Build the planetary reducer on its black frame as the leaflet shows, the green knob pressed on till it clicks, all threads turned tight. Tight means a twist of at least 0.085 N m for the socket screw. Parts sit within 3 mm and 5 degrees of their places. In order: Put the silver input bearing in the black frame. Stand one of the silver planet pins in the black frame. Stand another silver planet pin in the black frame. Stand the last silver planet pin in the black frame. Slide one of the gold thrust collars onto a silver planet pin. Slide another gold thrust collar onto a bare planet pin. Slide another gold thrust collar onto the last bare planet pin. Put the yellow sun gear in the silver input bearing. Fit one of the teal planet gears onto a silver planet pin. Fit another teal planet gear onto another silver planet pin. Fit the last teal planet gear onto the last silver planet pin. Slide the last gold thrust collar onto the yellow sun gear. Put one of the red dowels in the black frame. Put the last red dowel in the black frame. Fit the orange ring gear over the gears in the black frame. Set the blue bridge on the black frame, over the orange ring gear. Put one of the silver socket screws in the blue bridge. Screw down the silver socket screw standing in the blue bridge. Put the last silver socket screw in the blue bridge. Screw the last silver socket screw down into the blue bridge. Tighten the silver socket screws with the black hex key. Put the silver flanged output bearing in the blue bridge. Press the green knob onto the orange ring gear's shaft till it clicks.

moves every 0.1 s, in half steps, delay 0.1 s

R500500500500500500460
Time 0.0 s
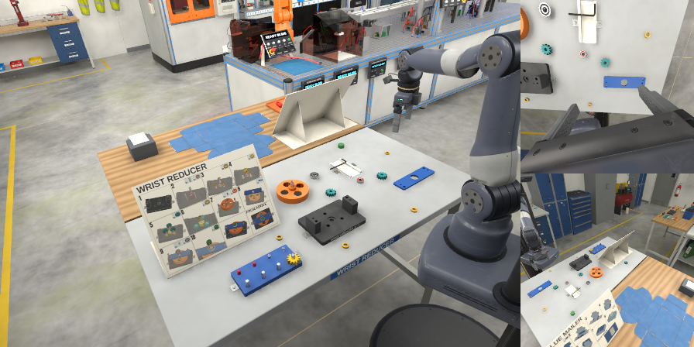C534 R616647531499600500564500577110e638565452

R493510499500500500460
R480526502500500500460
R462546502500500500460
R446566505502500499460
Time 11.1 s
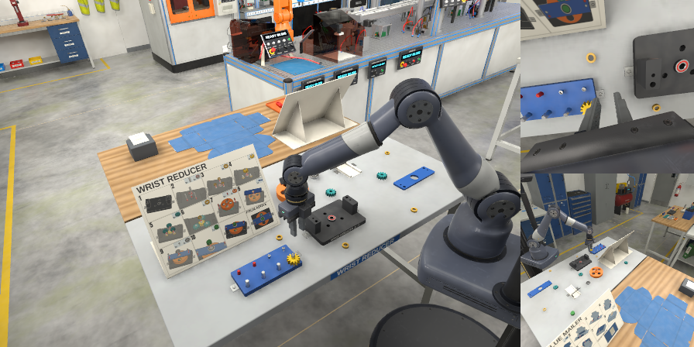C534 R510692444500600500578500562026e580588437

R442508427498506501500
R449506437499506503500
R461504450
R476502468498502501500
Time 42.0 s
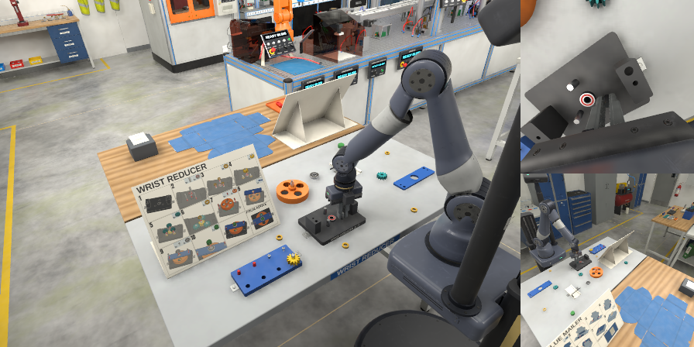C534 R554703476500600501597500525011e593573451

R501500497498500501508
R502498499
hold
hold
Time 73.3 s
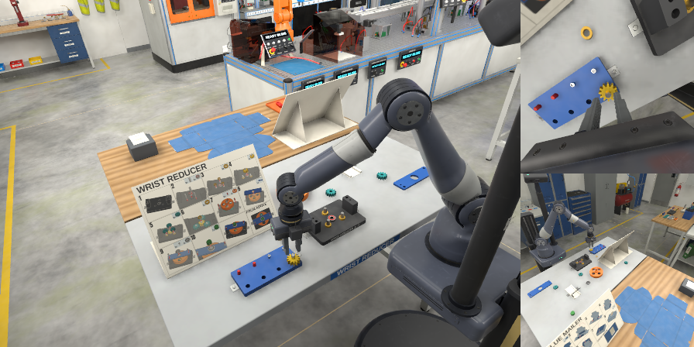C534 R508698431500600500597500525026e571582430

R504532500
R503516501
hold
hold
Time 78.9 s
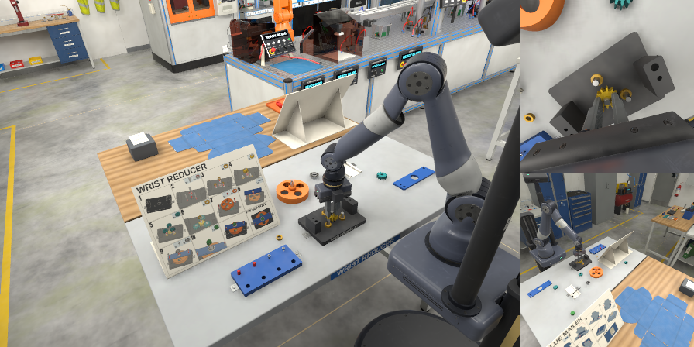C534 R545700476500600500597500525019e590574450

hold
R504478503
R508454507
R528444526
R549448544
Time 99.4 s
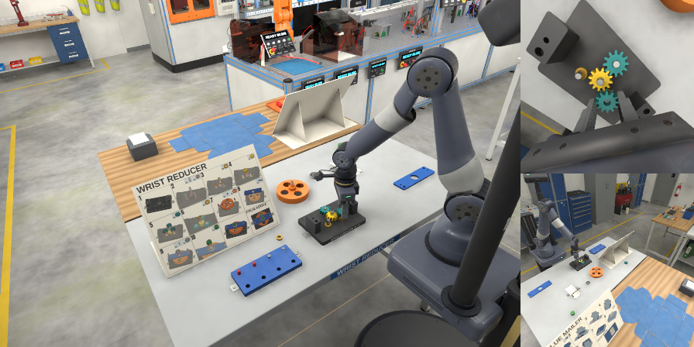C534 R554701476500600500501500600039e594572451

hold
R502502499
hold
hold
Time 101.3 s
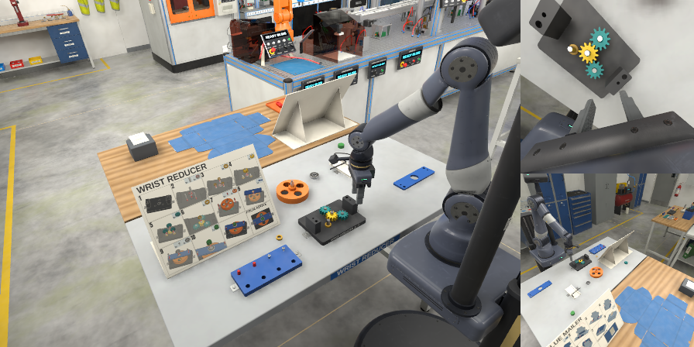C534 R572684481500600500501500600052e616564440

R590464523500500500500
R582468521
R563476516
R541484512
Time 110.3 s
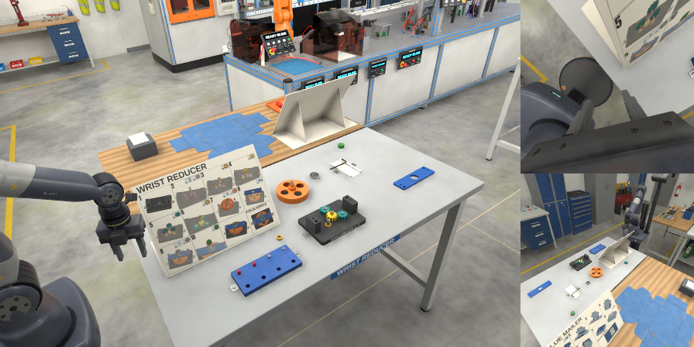C534 R396676422500600500599500510054e344563383

B513526466
B510522472
B508517478
B506512484
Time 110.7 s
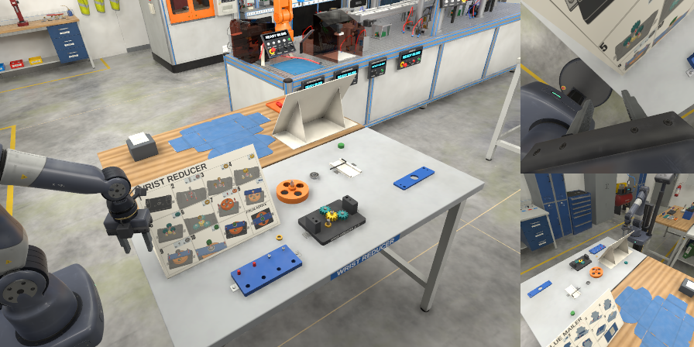C534 R399676426500600500600500501054e343563393

B503507492
hold
hold
hold
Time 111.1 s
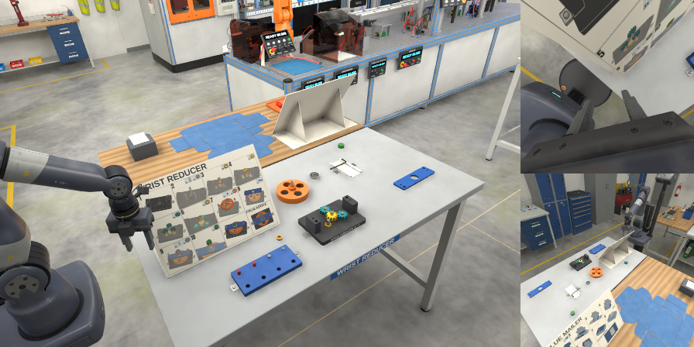C534 R399676427500600500600500500054e343563394

hold
R500476500
R495450503500502500500
R481430515500506500500
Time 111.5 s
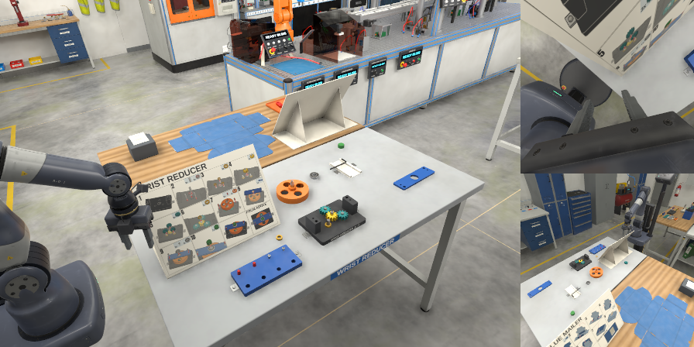C534 R398668428500600500600500499054e339563392

R463426532500510500500
R442452548500516500500
R426486561500522500500
R422514566500522500500
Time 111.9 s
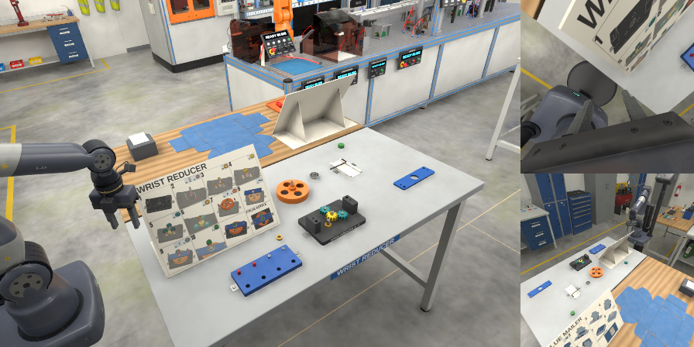C534 R386660437501600500599499487054e332564385

R422528566501522502500
R420534567501522502500
R421536568503524501500
R431538574503526501500
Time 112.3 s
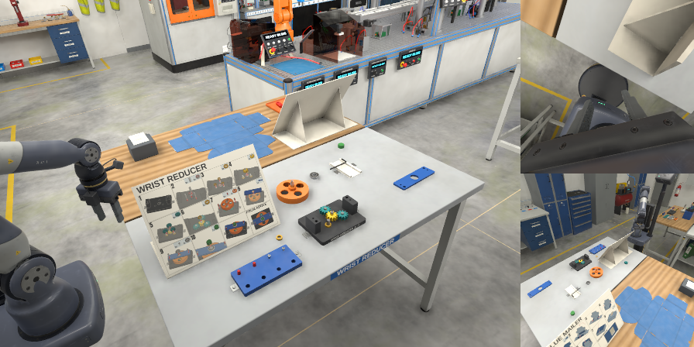C534 R369666452501600500596499471054e338563387

R447542582503528501500
R484546587501530502500
R521550584501532502500
R556546574503530501500
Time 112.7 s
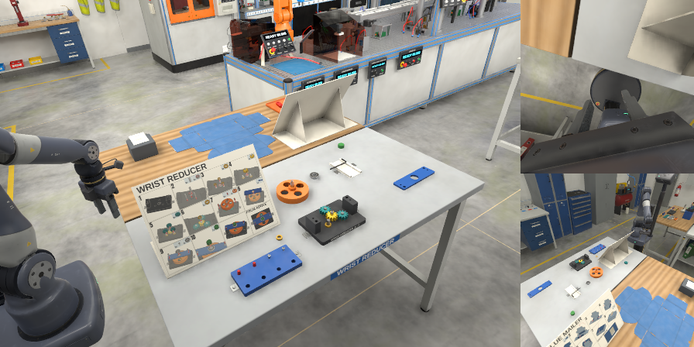C534 R364676470501600499587499450054e345564407

R578540562503528501500
R589536554503524501500
R591534550502522499500
R592532548502522499500
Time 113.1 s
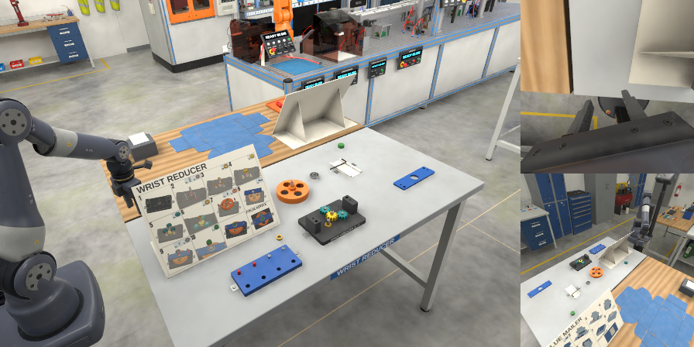C534 R382684483500600500576500435054e356570425

R593534549502524499500
R594534551502524499500
R593534549500522500500
R593534549499522498500
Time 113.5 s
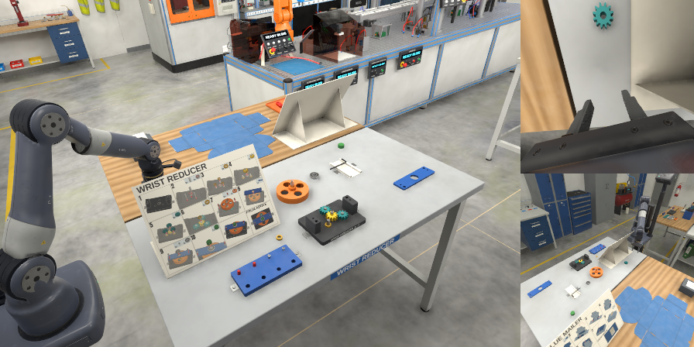C534 R402691495499600500563500423054e368580438

R590534549501522497500
R587532546502522499500
R579528541502520499500
R560522531502514499500
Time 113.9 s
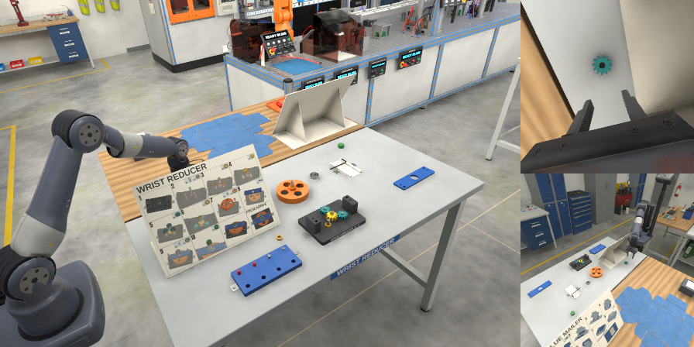C534 R421698505500600500550500413054e380592448

R541514521502510499500
R521506509
hold
hold
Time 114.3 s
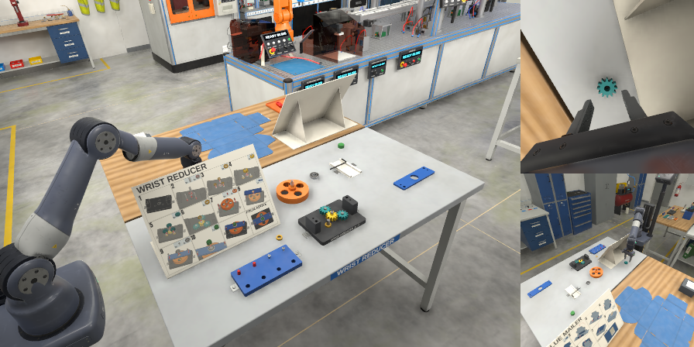C534 R426700509500600500546500411054e384597450

hold
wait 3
R498496496
hold
hold
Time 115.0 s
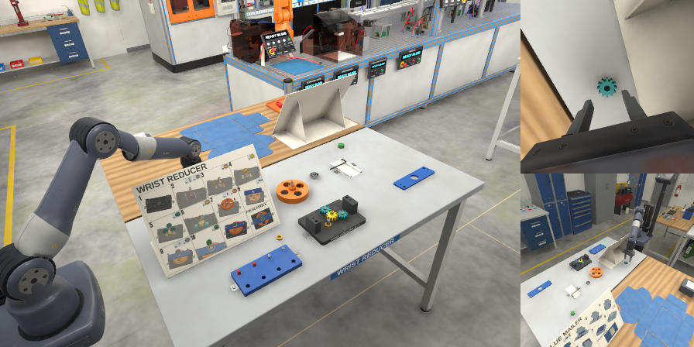C534 R426700508500600500546500411054e383597450

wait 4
R506510499500502500500
R514520501
R514528501499502498500
R508530498
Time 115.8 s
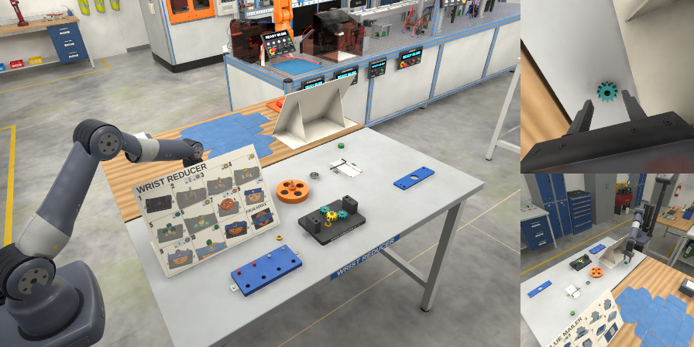C534 R429704509500600500545500411054e385600452

R504526498
R501520497
hold
hold
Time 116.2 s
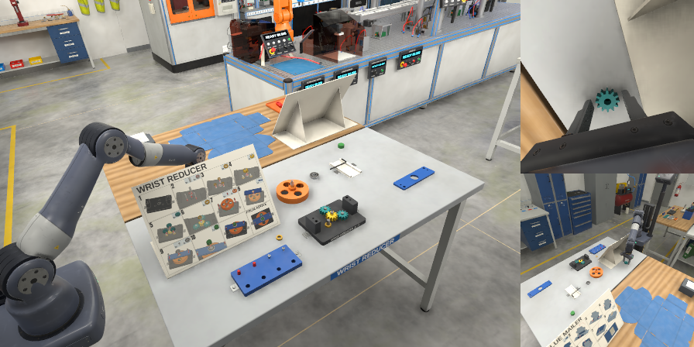C534 R429708509501600500545499411054e387603453

R499498498
R499498498501500502460
R498498496501500502460
R500498496500500500460
R499498498500500500460
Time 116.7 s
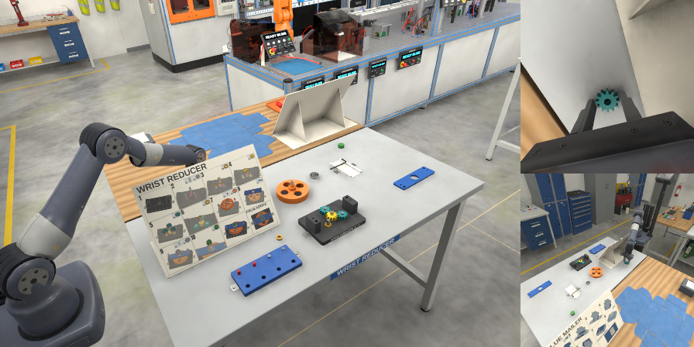C534 R429709509500600500545500411040e387603453

hold
hold
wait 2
R496476497502502499500
R491452500502504499500
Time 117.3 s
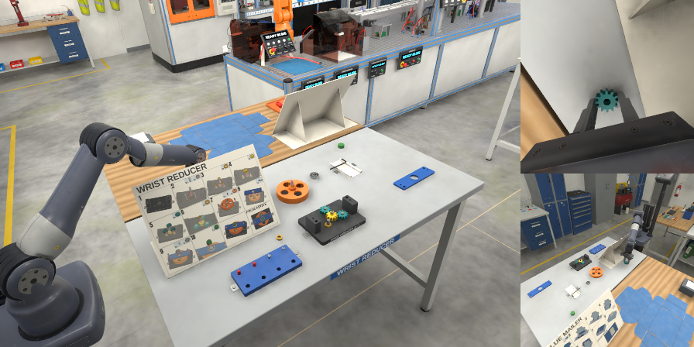C534 R429708509500600500545500411039e386602452

R471438505500516500500
R447436506498528501500
R435436497500532500500
R434436484500534500500
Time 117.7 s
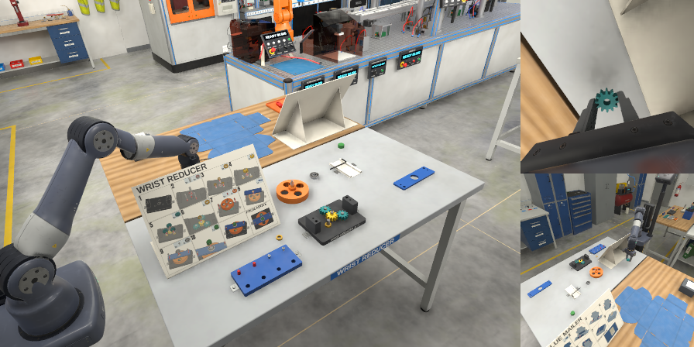C534 R419693510500600500528500404039e378592449

R436438471500536500500
R437440464500536500500
R439438456500536500500
R440438449500534500500
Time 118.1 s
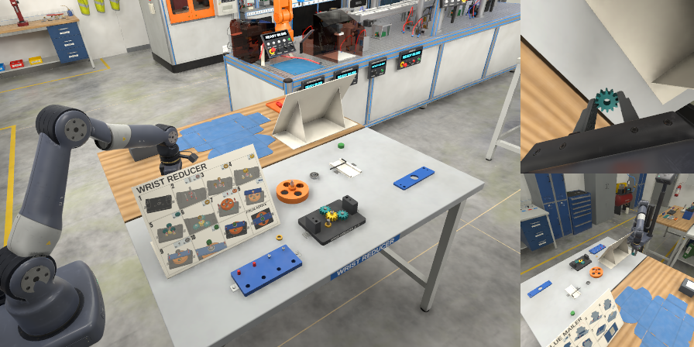C534 R405680503501600500501500400039e368580439

R439438447500536500500
R440440449498536501500
R439438447498536501500
R442440448501534502500
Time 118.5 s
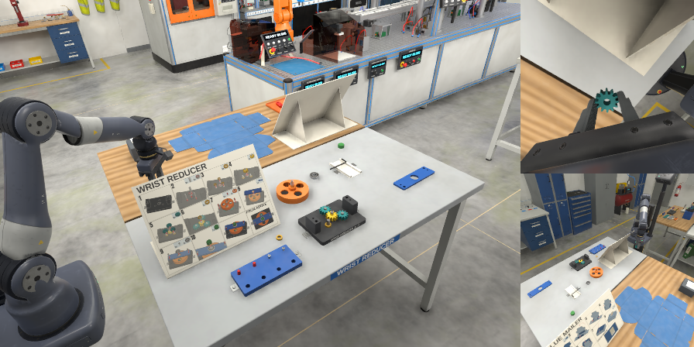C534 R393668493501600500477500403039e357570424

R444442448501534502500
R450448454500530500500
R463462466498522501500
R477474478498516501500
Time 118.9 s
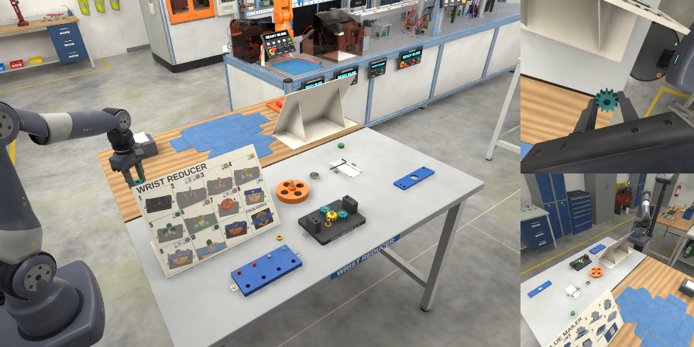C534 R381656482500600500453500412039e349565411

R489486488
hold
hold
hold
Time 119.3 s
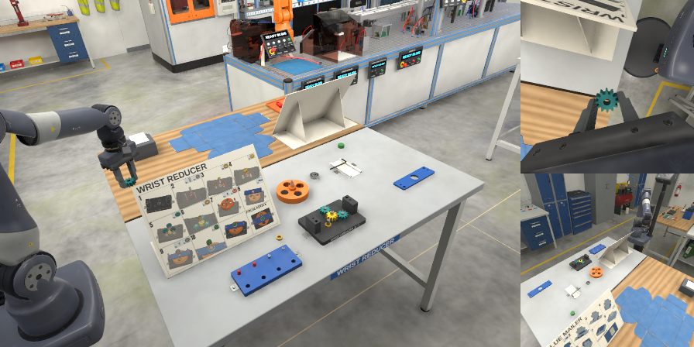C534 R380654480500600499450500413039e348565409

hold
hold
R502500499
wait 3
B499499501
B498495506
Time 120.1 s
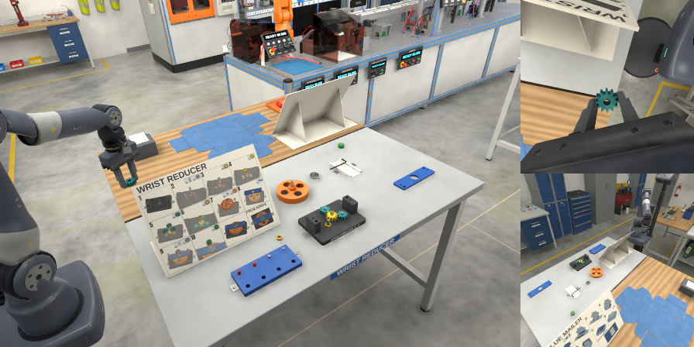C534 R380654480500600499450499413039e348565409

B496490513
B493485520
B491479526
B489474532
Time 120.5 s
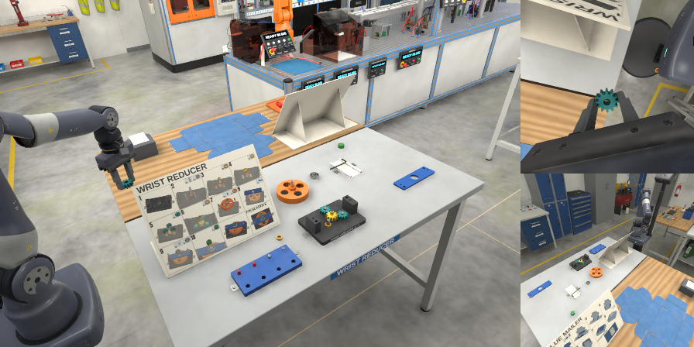C534 R375654476500600499455499411039e347565403

R501500497 B487469539
B486464545
B484459551
B482455556
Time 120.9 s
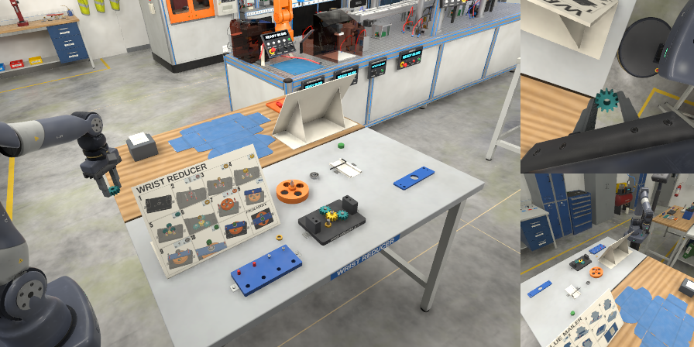C534 R367655467500600499466499406039e348565389

B481452561
B480448564
B479445569
B478441574
